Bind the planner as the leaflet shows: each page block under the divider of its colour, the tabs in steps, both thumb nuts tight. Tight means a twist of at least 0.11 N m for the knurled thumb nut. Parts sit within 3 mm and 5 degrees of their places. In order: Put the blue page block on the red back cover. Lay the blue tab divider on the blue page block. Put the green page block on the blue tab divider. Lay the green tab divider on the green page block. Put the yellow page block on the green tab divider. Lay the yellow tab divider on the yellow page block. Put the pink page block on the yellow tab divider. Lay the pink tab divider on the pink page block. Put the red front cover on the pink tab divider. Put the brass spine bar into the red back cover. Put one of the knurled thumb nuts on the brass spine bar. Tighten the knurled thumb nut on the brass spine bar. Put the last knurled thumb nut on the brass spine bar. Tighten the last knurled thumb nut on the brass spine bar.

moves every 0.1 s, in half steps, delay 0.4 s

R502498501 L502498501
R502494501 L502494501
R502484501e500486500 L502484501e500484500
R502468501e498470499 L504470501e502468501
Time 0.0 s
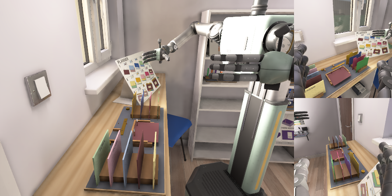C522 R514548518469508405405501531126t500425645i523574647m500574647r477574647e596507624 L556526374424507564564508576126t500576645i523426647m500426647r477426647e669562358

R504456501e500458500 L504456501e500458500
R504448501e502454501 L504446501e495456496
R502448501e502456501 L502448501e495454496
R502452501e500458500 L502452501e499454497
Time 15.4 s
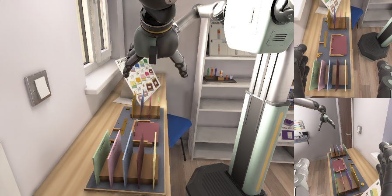C522 R514519516468508406405501532126t500425645i523574647m500574647r477574647e598477622 L505527366503572570599509487126t500576645i523426647m500426647r477426647e583458359

hold
hold
hold
L504496495499500502500
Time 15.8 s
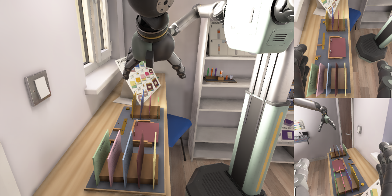C522 R514519516468508406405501532126t500425645i523574647m500574647r477574647e598477622 L505529369505571570599508485126t500576645i523426647m500426647r477426647e582459360

L504492489499498504500
L504488482497496507500
L507486477496496509500
L509484471496496511500
L510482467493496512500
L511478464493494514500
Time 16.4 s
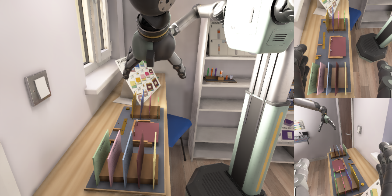C522 R514519516468508406405501532126t500425645i523574647m500574647r477574647e598477622 L505528367503572570599509486126t500576645i523426647m500426647r477426647e584458359

L512476457492494516500
L515478454491494518500
L518476451490492520500
L521476448490492520500
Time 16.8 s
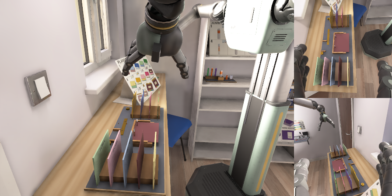C522 R514519516468508406405501532126t500425645i523574647m500574647r477574647e598477622 L506524360494574567598517489126t500576645i523426647m500426647r477426647e590453356

L524478447490492522500
L529480447488490521500
L530482449488490521500
L532484450487492523500
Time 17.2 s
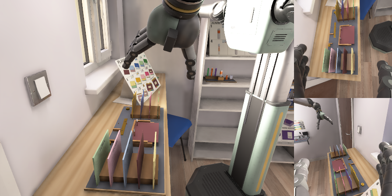C522 R514519516468508406405501532126t500425645i523574647m500574647r477574647e598477622 L508520350480577561595530493126t500576645i523426647m500426647r477426647e600448352

L535490453487492523500e563500479
L535496458489492524500
L534500466489494524500
L532504471488494521500
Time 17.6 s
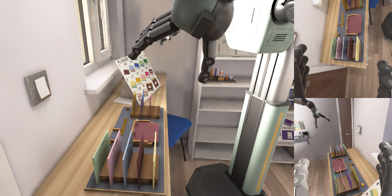C522 R514519516468508406405501532126t500425645i523574647m500574647r477574647e598477622 L514516338464577552589545496126t500576645i523426647m500426647r477426647e614444348

L529510479488494521500
L528516487490494520500e565530481
L527518497494494517500e560538482
L524520505497494514500e552540485
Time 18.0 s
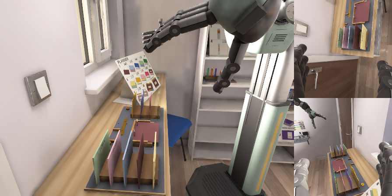C522 R514519516468508406405501532126t500425645i523574647m500574647r477574647e598478622 L521515328447573543580560496126t500576645i523426647m500426647r477426647e630446343

L522526515503492510500e548546486
L519528522509490504500e539548487
L518532532517488500500e535554487
L517532540523488496500e528556489
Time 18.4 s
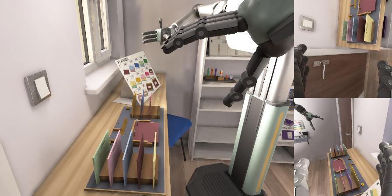C522 R514519516468508406405501532126t500425645i523574647m500574647r477574647e598478622 L526519325435568535571570495126t500576645i523426647m500426647r477426647e644454340

L513532550527490491500e517560489
L509530557530492488500e508558490
L505528568533494487500e501558492
L499524577532496484500e490562492
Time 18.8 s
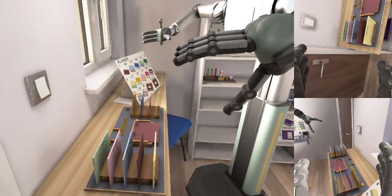C522 R514519516468508406405501532126t500425645i523574647m500574647r477574647e598478622 L530526331431563536569572508126t500576645i523426647m500426647r477426647e652465337

L495518581530500483500e480560490
L494512585525504484500
L494508592523506483500
L493502593522508482500e463542497
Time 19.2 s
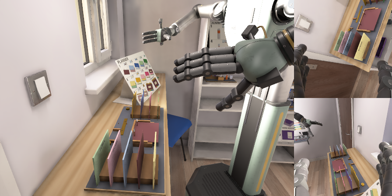C522 R514519516468508406405501532126t500425645i523574647m500574647r477574647e598478622 L531533344434559546574561528126t500576645i523426647m500426647r477426647e652478335

L494498592517508483500e458530497
L494492596515510482500e451528499
L497492595513512483500e447528499
L499490583508512484500e448520502
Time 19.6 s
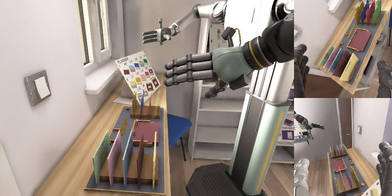C522 R514519516468508406405501532126t500425645i523574647m500574647r477574647e598478622 L529536363443557559582545536126t500576645i523426647m500426647r477426647e646488334

L503488578504514484500e445512503
L505486572501512485500e449508505
L507486567500512487500e453504506
L509488561499512487500e452500508
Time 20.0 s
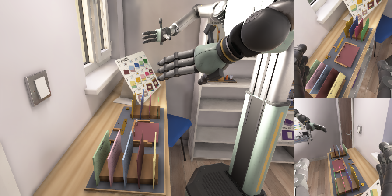C522 R514519516468508406405501532126t500425645i523574647m500574647r477574647e598478622 L527535383455557569589530534126t500576645i523426647m500426647r477426647e636493334

L510486553496510488500e455494507
L512488547495510490500e457490505
L512490541495508492500e466492506
L511490534495506492500e466492506
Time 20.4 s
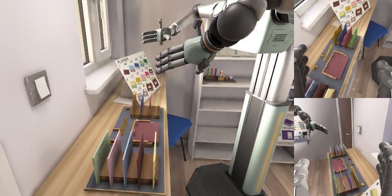C522 R514519516468508406405501532126t500425645i523574647m500574647r477574647e598478622 L528532399468560573595520526126t500576645i523426647m500426647r477426647e626493335

L510490529495506492500e467488507
L511492523494506493500
L509492521493506495500
L509496516495504496500
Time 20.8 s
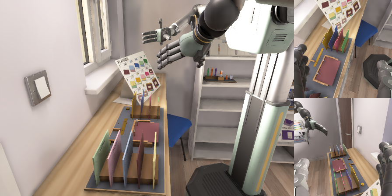C522 R514519516468508406405501532126t500425645i523574647m500574647r477574647e598477622 L530530409477565573597513519126t500576645i523426647m500426647r477426647e618491337

L508496512495502496500
L508496507e491490501
L505496504498502499500
hold
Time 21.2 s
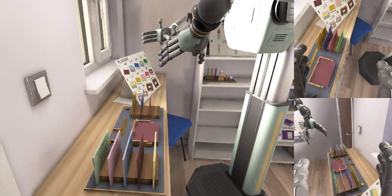C522 R514519516468508406405501532126t500425645i523574647m500574647r477574647e598478622 L532529414484569571599509514126t500576645i523426647m500426647r477426647e613490338

L502498501
hold
hold
B501502500
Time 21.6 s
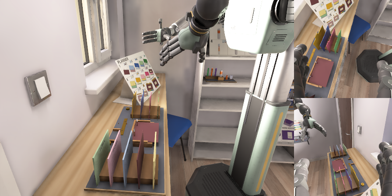C522 R514519516468508406405501532126t500425645i523574647m500574647r477574647e598478622 L533529415486571569599507513126t500576645i523426647m500426647r477426647e612488338

B505510500
B512524500
B519536500
B523544500
B525548500
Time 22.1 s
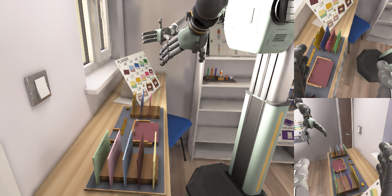C522 R514519516468508406405501532126t500425645i523574647m500574647r477574647e597478620 L532528415486571569599507513126t500576645i523426647m500426647r477426647e612488336

B523545499
B518534499
B511522500
B504509499
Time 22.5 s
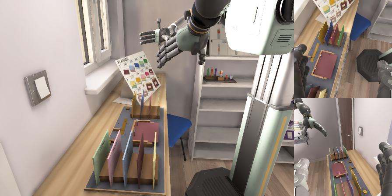C522 R509519498468508406405501532126t500425645i523574647m500574647r477574647e591478600 L527529397486571569599507513126t500576645i523426647m500426647r477426647e606488317

B502510492
B504522481
B507536469
B510547461
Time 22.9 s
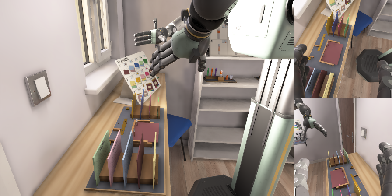C522 R505519482468508406405501532126t500425645i523574647m500574647r477574647e589477589 L523529381486570570599507513126t500576645i523426647m500426647r477426647e603488305

B512556455
B512559452
B512558452
B511551457
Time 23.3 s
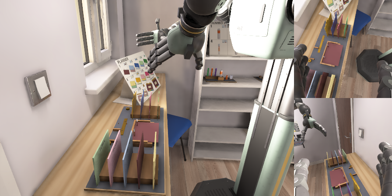C522 R508519484461507408408501539126t500425645i523574647m500574647r477574647e600478578 L519528382491571570600507506126t500576645i523426647m500426647r477426647e590488294

B509541465
B506529475
B503515487
hold
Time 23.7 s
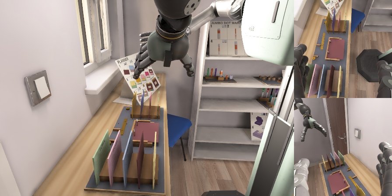C522 R512519472449508414414501551126t500425645i523574647m500574647r477574647e618478556 L509529370501570571599507492126t500576645i523426647m500426647r477426647e568488277

hold
hold
hold
hold
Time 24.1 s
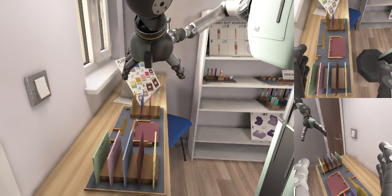C522 R513519469444508418418501557126t500425645i523574647m500574647r477574647e623477549 L504529367505570571599507486126t500576645i523426647m500426647r477426647e560488272

hold
hold
hold
hold
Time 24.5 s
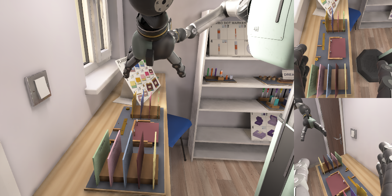C522 R514519471444508418418501557126t500425645i523574647m500574647r477574647e623478549 L505528369505571570599507486126t500576645i523426647m500426647r477426647e560488273

R497504497504496500500t500502500i500498500m500498500r500498500 L493508506t500498500i500502500m500502500r500502500
R490512488510492497500t500505500i500495500m500495500r500495500 L479522509501498498500t500494500i500506500m500506500r500506500
R478524479517488494500t500508500i500492500m500492500r500492500 L460540517500496496500t500491500i500509500m500509500r500509500
R469534475524482492500t500510500i500490500m500490500r500490500 L447554523498494493500t500490500i500510500m500510500r500510500
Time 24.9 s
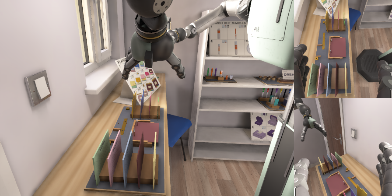C522 R514519470444508418418501557126t500425645i523574647m500574647r477574647e623478549 L504529368505571571599507486126t500576645i523426647m500426647r477426647e560488272

R464540471531478490500t500510500i500489500m500489500r500489500 L440560529498492493500t500490500i500510500m500510500r500510500
R461544468534476489500t500508500i500489500m500489500r500489500 L443556528500492496500t500492500i500511500m500511500r500511500
R462544464537476488500t500507499i500490499m500490499r500490499 L459542519501494496500t500493500i500510500m500510500r500510500
R463544463537474488500t500506499i500496499m500496499r500496499 L475528510501496498500t500494500i500504500m500504500r500504500
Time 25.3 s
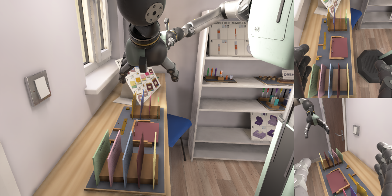C522 R511523467450517415414499550118t500431645i523567647m500567647r477567647e617485550 L498535371506571570599505487118t500569645i523434647m500434647r477434647e553492278

R463542461537474488500t500506500i500496500m500496500r500496500 L489512502t500494500i500504500m500504500r500504500
R466544460537476488500t500499500r500498500 Lt500501500i500502500m500502500r500502500
R468542465534478489500t500511502i500491501m500491501r500491501 Lt500490501i500509500m500509500r500509500
R471536470531480490500t500500499i500499500m500499500r500499500 L504496500t500501499i500501500m500501500r500501500
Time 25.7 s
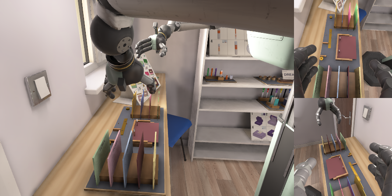C522 R501534460469541415406496533096t500440645i523554647m500554647r477554647e595500545 L487546376506570571600500492096t500560646i523446647m500446647r477446647e546496285

R479526477524486494500t500503499 Lt500497499
R489516485515490495500t500500499 Lt500500499
R498508495
hold
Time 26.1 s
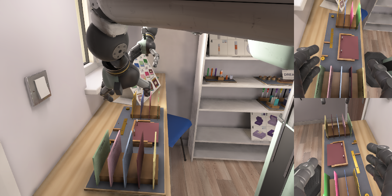C522 R494544452488563424401498514086t500445646i523549647m500549647r477549647e570502534 L486547376505571571600500492086t500555646i523451647m500451647r477451647e546496285

hold
hold
hold
hold
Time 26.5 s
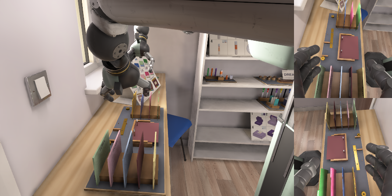C522 R491547450495570429400500507087t500446645i523551647m500551647r477551647e564501529 L486547376505571571600500493087t500554645i523449647m500449647r477449647e546496285

R503498499
hold
hold
Rt500504500i500498500m500498500r500498500 L502508494498500499500t500497500i500501500m500501500r500501500
Rt500507500i500495500m500495500r500495500 L500522487494500500500t500493500i500505500m500505500r500505500
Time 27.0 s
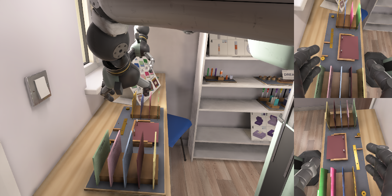C522 R491547450495570429400500507087t500446645i523551647m500551647r477551647e564501529 L486547377505571571600500493087t500554645i523449647m500449647r477449647e546496285

R503498499t500510500i500491500m500491500r500491500 L501540479489500500500t500490500i500508500m500508500r500508500
Rt500511500i500489500m500489500r500489500 L500556470487500501500t500489500i500511500m500511500r500511500
Ri500488500m500488500r500488500 L501570462484500503500i500511500m500511500r500511500e494504504
Rt500506500i500488500m500488500r500488500 L501574458482500502500t500494500i500512500m500512500r500512500
Rt500505500i500488500m500488500r500488500 L499570461482500502500t500495500i500512500m500512500r500512500
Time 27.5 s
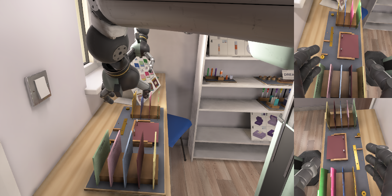C522 R491547450495570429400500507080t500450645i523548647m500548647r477548647e564501529 L485551375505573568600500493081t500550645i523451647m500451647r477451647e545496286

Rt500507500i500488500m500488500r500488500 L502564467485500501500t500494500i500512500m500512500r500512500
Rt500509500i500488500m500488500r500488500 L501544475489500502500t500491500i500512500m500512500r500512500
Rt500511500i500488500m500488500r500488500 L502528484493500502500t500489500i500512500m500512500r500512500
Rt500512500i500488500m500488500r500488500 L503512493496500500500t500488500i500512500m500512500r500512500
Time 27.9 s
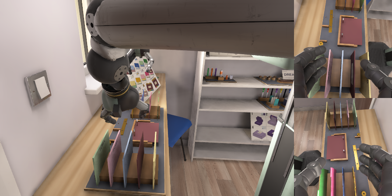C522 R491547450495570429400500507058t500459645i523535647m500535647r477535647e564501529 L485566366505581559600500492060t500541645i523464647m500464647r477464647e545498286

Rt500513500i500495500m500495500r500495500 L503502499t500488500i500506500m500506500r500506500
Rt500513500i500495500m500495500r500495500 Lt500487500i500506500m500506500r500506500
Rt500504499i500497499m500497499r500498499 Lt500496499i500502499m500502499r500502499
Rt500512495i500491497m500491497r500491497 Lt500492497i500507498m500507498r500507498
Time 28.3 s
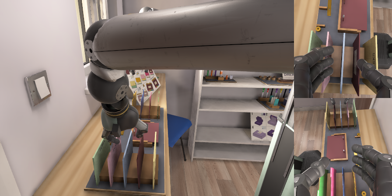C522 R491547450495570429400500507035t500468645i523521647m500521647r477521647e564501529 L485576361505585553600500492037t500533645i523478647m500478647r477478647e545500287

Rt500503500i500499500m500499500r500499500 Lt500498500i500502500m500502500r500502500
R502500501t500502499 L504500501497500501500t500496500
R497504501502500501500t500509497i500497499m500497499r500497499 L503504503491500501500t500497501
R493510502t500499501i500502501m500502501r500501501 L504510506482500502500t500497499i500502499m500502499r500502499
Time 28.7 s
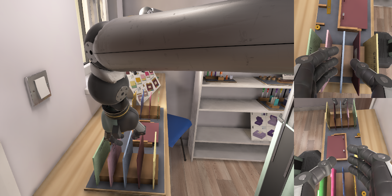C522 R491547450495570429400500507018t500479645i523515646m500515646r477515646e564501529 L485576361504585553600500492020t500522645i523484647m500484647r477484647e545500287

R490516505t500499501i500500501m500500501r500500501 L503516510471500504500t500489495i500506497m500506497r500506497
R490516505t500504499i500497499m500497499r500497499 L503522510464500504500t500499500i500499500m500499500r500499500
R492512504t500499501i500502500m500502500r500502500 L504524512467500503500e460486549
R495506502t500499501i500502500m500502500r500502500 L505526508473500503500e467482543
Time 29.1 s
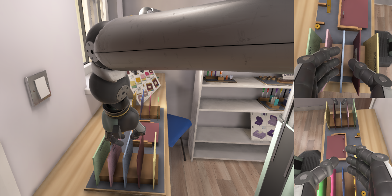C522 R491548450495571430400500507008t500486643i523512646m500512646r477512646e563501529 L485577362504587549600500492014t500518645i523486647m500486647r477486647e543499289

R500502500 L503522503482500502500e477486532
L504518500491500501500t500499501i500503500m500503500r500503500e489498519
L503512499t500496501i500505500m500505500r500505500e493504512
L503506499
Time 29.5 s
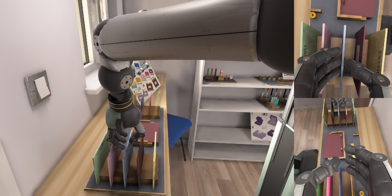C522 R488552451495571430400500507008t500486643i523512646m500512646r477512646e562502527 L485582364502596527600500492011t500515644i523486646m500486646r477486646e536496297

Lt500495500i500505500m500505500r500505500
Lt500494500i500505500m500505500r500505500
L502496501t500494500i500505500m500505500r500505500
L502490501t500495498i500502499m500502499r500502499
